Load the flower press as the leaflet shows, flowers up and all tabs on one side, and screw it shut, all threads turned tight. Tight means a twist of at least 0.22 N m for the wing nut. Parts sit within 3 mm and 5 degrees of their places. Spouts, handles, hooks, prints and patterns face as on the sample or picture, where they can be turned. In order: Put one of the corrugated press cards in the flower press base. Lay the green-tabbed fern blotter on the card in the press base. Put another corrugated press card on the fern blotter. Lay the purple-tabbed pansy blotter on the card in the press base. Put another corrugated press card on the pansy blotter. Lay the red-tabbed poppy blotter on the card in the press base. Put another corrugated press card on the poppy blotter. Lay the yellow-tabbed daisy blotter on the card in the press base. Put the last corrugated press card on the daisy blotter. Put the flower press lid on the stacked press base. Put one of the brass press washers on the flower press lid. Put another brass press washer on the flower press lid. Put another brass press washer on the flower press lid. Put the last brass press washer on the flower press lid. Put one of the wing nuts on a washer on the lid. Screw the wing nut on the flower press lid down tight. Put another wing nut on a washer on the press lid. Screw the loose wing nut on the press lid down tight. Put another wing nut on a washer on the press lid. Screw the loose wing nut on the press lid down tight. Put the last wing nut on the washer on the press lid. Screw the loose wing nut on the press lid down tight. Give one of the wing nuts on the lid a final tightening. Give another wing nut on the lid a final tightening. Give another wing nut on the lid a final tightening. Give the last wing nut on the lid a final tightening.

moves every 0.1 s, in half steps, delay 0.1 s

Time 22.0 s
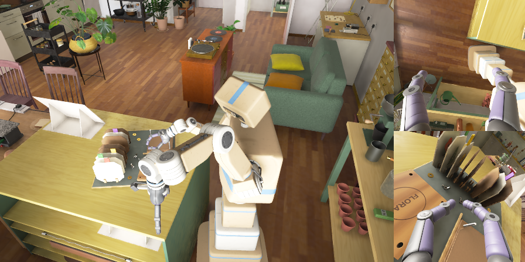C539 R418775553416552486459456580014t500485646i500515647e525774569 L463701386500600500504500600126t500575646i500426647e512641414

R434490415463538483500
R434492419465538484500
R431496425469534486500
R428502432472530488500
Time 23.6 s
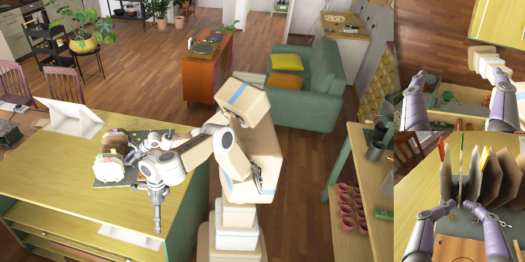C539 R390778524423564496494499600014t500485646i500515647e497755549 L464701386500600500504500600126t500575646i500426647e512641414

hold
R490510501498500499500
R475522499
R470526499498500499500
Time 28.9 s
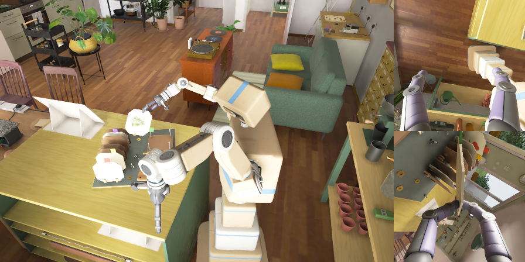C539 R413743599423543453493421439000t500494645i500508646e520725623 L464700386500600500504500600126t500575646i500426647e512641414

R596536531518470490500
R576552521514476492500
R548566509507486495500
R523578500504494498500
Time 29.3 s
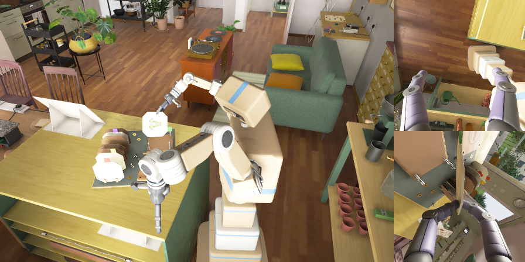C539 R432752606436553445502429429000t500494645i500508646e528720627 L464700386500600500504500600126t500575646i500426647e512641414

R509578496
R503566495
R503552495
R505528496
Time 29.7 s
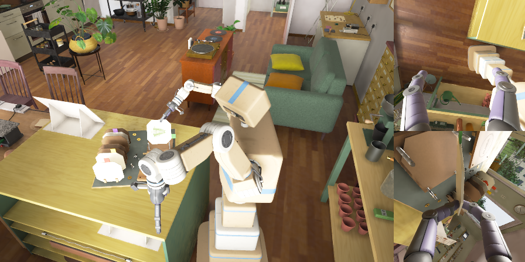C539 R434768606438555444503430429000t500494645i500508646e530725627 L463700386500600500504500600126t500575646i500426647e512641413

hold
R502498497
hold
hold
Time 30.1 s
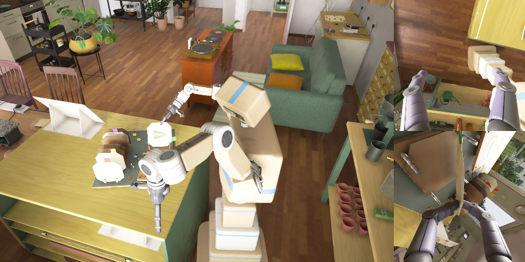C539 R435772606438555444503430428000t500494645i500508646e530726626 L464700386500600500504500600126t500575646i500426647e512641414

hold
hold
R503494495
R502494492
hold
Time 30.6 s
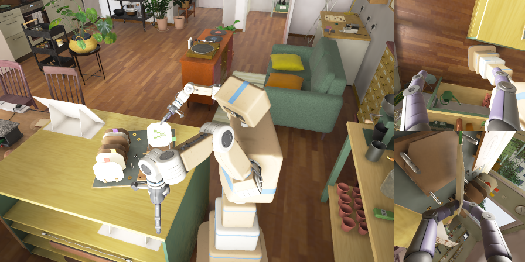C539 R434772606438555444503430428000t500494645i500508646e530726626 L464700386500600500504500600126t500575646i500426647e512641414

R503496495
hold
hold
R503506490500498500500
R504518486t500519490i500468479
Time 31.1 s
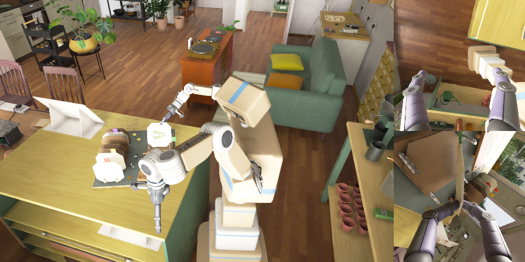C539 R434772605438555444503430428000t500494645i500508646e530726626 L464700386500600500504500600126t500575646i500426647e512641414

R503532495t500514493i500474485
R503540511t500511495i500478488
R501544522t500509496i500482491
R500544523t500508496i500484492
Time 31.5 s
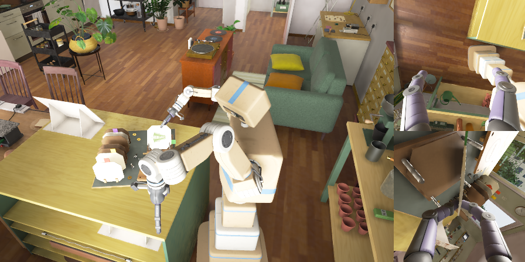C539 R434778605439555443504430429000t500493646i500508646e529729625 L464700386500600500504500600126t500575646i500426647e512641414

R501546522t500508497i500487494
R502548517t500507497i500489495
R502544513503500499500i500490496
R502538508i500491496
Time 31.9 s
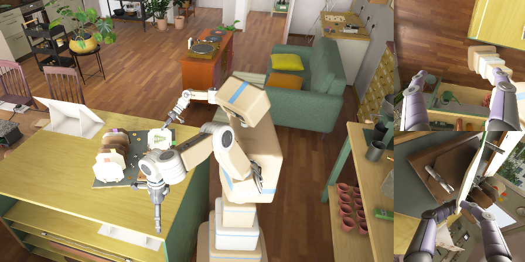C539 R434789610439555443504430429000t500491647i500507646e523731622 L464700386500600500504500600126t500575646i500426647e512641414

R501534505t500508496
R502528504i500492496
R502516501t500509496
Ri500491497
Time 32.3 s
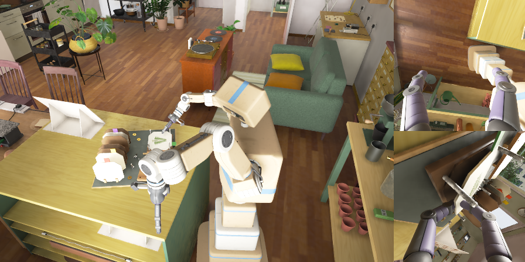C539 R434796612439555443504430429004t500488647i500509646e517732619 L464700386500600500504500600126t500575646i500426647e512641414

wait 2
Rt500505498i500495498
Rt500499500i500499499
Rt500497500i500501499
Rt500495500i500504500
Rt500496500
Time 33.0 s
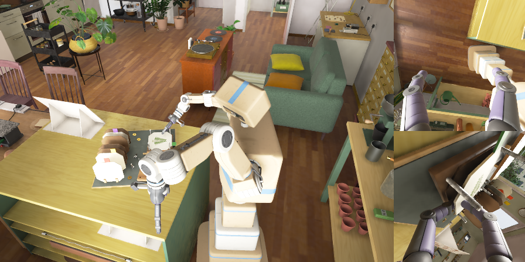C539 R434797612439555443504430428007t500487648i500511646e516732618 L464700386500600500504500600126t500575646i500426647e512641414

Ri500503500
Ri500501500
Ri500499500
R504496500
R503496506
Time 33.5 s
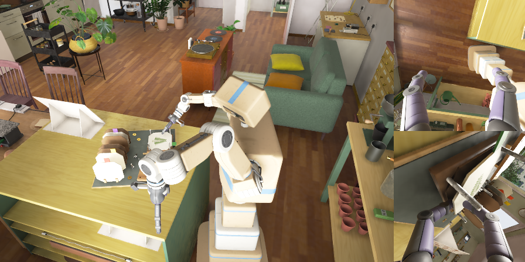C539 R434797612439555443504431428015t500483648i500514646e516732618 L464700386500600500504500600126t500575646i500426647e512641414

R501496514
R501494519
R501478522
R503450527t500499499i500501500
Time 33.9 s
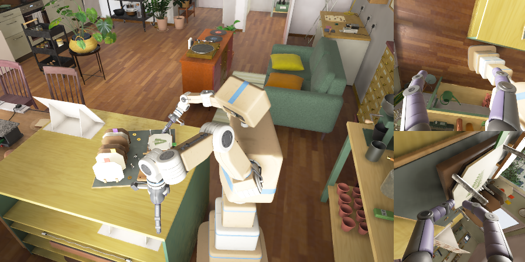C539 R434797615439555443504430428014t500483648i500513646e513730617 L464700386500600500504500600126t500575646i500426647e512641414

R497432517503502502500t500500499
R484426495509502508500t500501499i500502500e544478532
R470430476518502513500
R449450456532506524500
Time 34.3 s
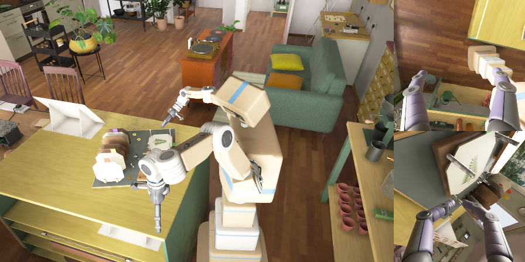C539 R432786619437556446504433426015t500483647i500514646e516725621 L464700386500600500504500600126t500575646i500426647e512641414

R429470440542512531500
R417482428546514536500
R414488424547514539500
R415494423547514539500
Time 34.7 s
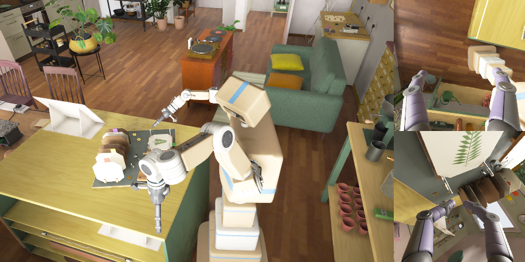C539 R418779609424555465510456411015t500484647i500515646e525731623 L464700386500600500504500600126t500575646i500426647e512641413

R418498426546514536500
R413502431544512532500
R416506442535510527500
R431510460524508519500
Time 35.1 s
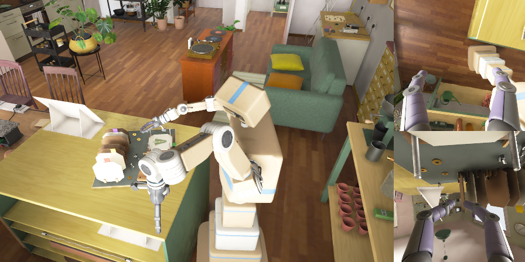C539 R400778596410542488508489401015t500484647i500515646e518742614 L464700386500600500504500600126t500575646i500426647e512641414

R450512475513504510500
R472508488
hold
R504498498502500501500
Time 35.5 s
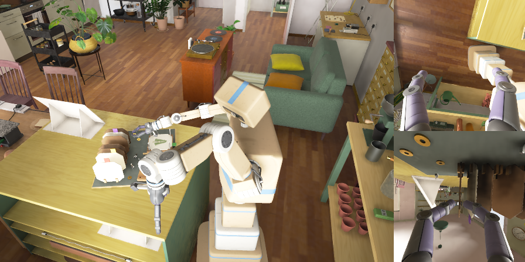C539 R388781590406535495505500400015t500484646i500515646e509747604 L463701386500600500504500600126t500575646i500426647e512641414

hold
hold
R501496498
hold
R500496500
